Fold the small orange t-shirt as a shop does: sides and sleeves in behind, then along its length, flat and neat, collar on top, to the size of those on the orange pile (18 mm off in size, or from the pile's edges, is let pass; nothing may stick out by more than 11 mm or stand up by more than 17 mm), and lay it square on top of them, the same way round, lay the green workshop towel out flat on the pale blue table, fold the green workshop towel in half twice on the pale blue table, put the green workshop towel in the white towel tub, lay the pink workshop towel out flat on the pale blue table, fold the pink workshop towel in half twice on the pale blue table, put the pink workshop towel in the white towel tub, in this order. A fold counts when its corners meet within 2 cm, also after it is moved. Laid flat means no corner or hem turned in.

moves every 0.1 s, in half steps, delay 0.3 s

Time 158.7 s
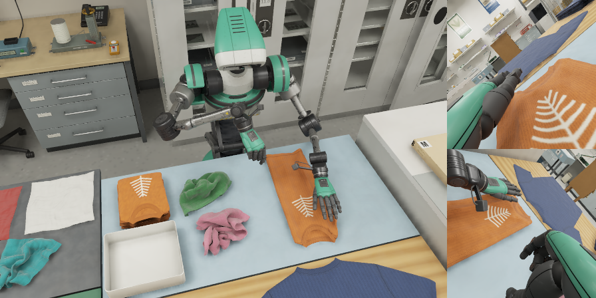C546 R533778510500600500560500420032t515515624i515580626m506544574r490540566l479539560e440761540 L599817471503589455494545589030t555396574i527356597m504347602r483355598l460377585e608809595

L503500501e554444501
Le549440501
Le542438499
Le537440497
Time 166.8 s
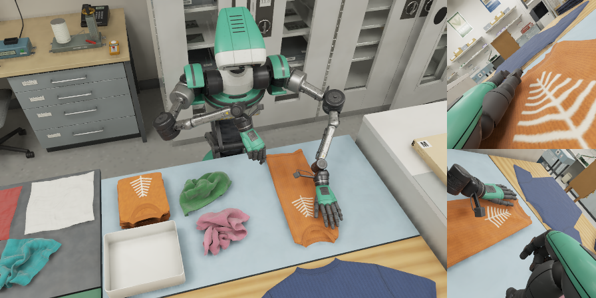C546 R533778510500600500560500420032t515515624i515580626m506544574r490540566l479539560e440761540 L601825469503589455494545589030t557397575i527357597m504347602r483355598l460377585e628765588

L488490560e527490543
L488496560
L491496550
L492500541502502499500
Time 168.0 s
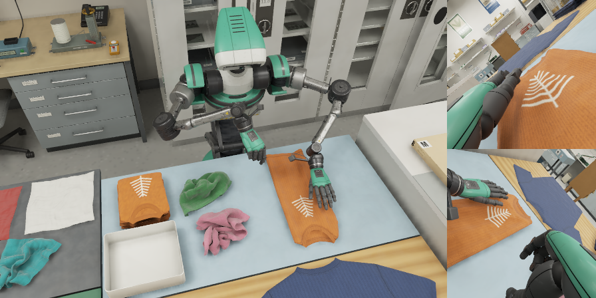C546 R533778510500600500560500420032t515515624i515580626m506544574r490540566l479539560e440761540 L597821487504589455495545589029t555396574i527357597m504347602r483355598l460377585e636763601

L493504534
L493506539500498500500
L493508539
L495510534
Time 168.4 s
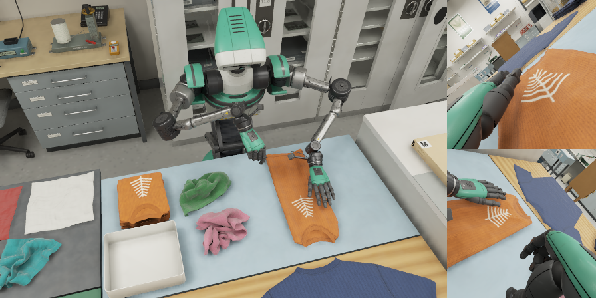C546 R533778510500600500560500420032t515515624i515580626m506544574r490540566l479539560e440761540 L597821492504589455494545589029t555396574i527357597m504347602r483355598l460377585e637764605

L495512527
L496518523
L496526518
L499532513e500506500
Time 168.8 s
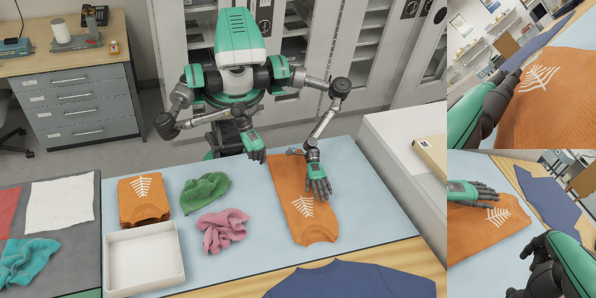C546 R533778510500600500560500420032t515515624i515580626m506544574r490540566l479539560e440761540 L596823499504589455494545589029t555396574i527357597m504347602r483355598l460377585e639765610

L499534509e498506494
L500530504
L499524503
L498512501
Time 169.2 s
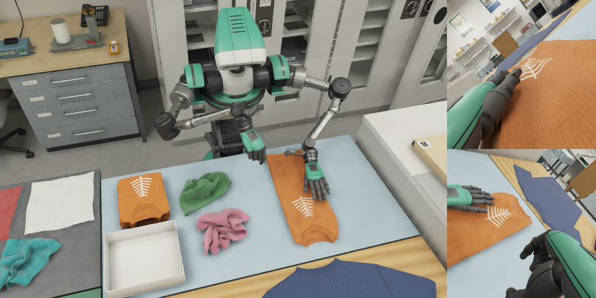C546 R533778510500600500560500420032t515515624i515580626m506544574r490540566l479539560e440761540 L595829502504589455494545589029t555396574i527357597m504347602r483355598l460377585e639766610

hold
L500500500
hold
hold
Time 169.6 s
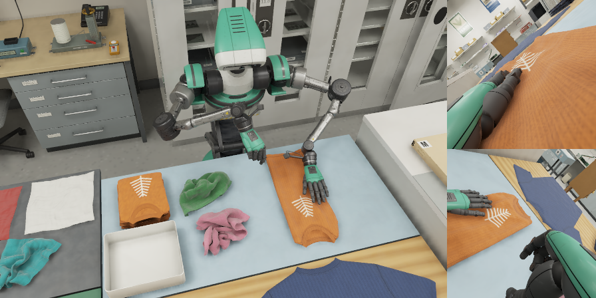C546 R533778510500600500560500420032t515515624i515580626m506544574r490540566l479539560e440761540 L595832502504589455494545589029t555396574i527357597m504347602r483355597l460377585e639767610

L500502500
L500508500
L500512500
L501514502i500500501
L501514502
L501512502
L501514502
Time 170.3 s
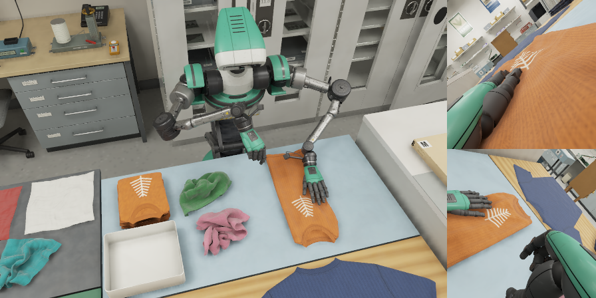C546 R533778510500600500560500420032t515515624i515580626m506544574r490540566l479539560e440761540 L595834502504589454494546589030t555396574i527356595m504346601r483355597l460377585e638768609

L501516502i500503503m500501502
Lm500502502
L501516502t501501501i500503504
L501518502i500503504m500502502
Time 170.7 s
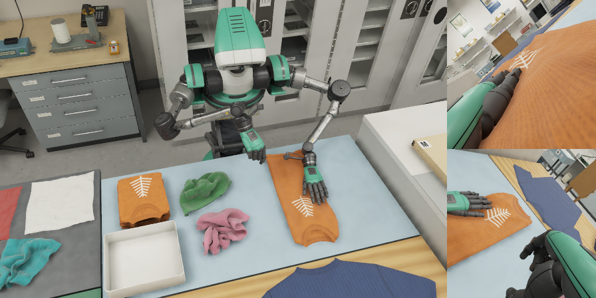C546 R533778510500600500560500420032t515515624i515580626m506544574r490540566l479539560e440761540 L595834502503589454494546588030t555396574i527355595m504345601r483355597l460377585e638769609

Li500504505
Lm500502503
Li500504505r499501501
Lt502501501m500503503
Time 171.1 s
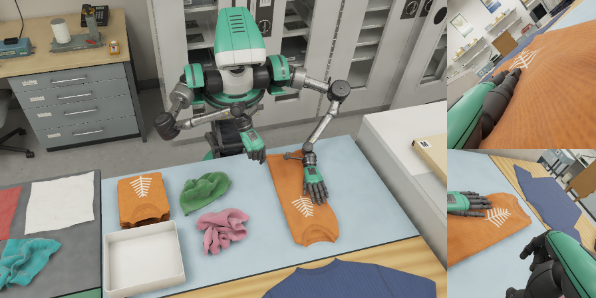C546 R533778510500600500560500420032t515515624i515580626m506544574r490540566l479539560e440761540 L595834502503589454493546588030t555396574i527355595m504346601r483355597l460377585e638769609

Lt502501502i500505505
Li500504504
Li500505505
Lr501500500
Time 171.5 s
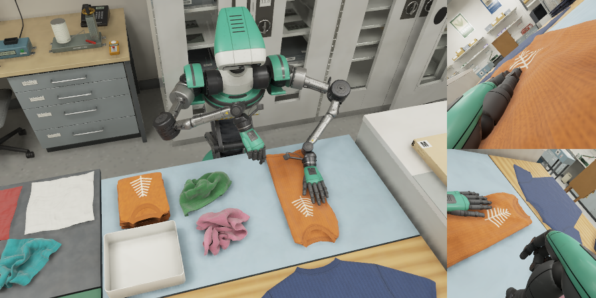C546 R533778510500600500560500420032t515515624i515580626m506544574r490540566l479539560e440761540 L595834502503588453493547588030t556396574i527356596m504346602r482355598l460377585e638769609

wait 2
L502500499502500499500i501505505
L501496502504500499500
L501484502
L501472502t499500500
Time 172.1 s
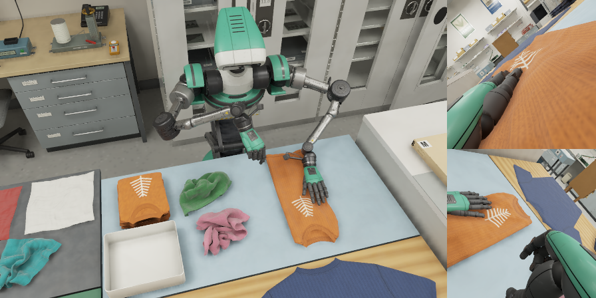C546 R533778510500600500560500420032t515515624i515580626m506544574r490540566l479539560e440761540 L595834502503588453493547588030t556396575i527357597m504347602r482355597l460377585e638769609

L501466502502502499500t499499499
L500468504500506500500i500499499m500499499
L499476513500510500500i499497497m500498498
L497484527503512501500i499496497
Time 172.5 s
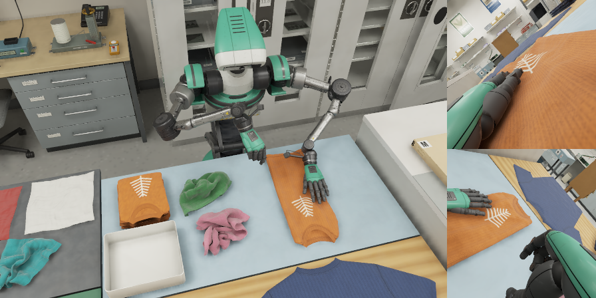C546 R533778510500600500560500420032t515515624i515580626m506544574r490540566l479539560e440761540 L595829502503589455494546589027t556397575i527361601m504349604r483355597l460377585e639767611

L494488543503514501500
L493488551502516499500
L492492558502516499500i500499498
L492494560503514501500
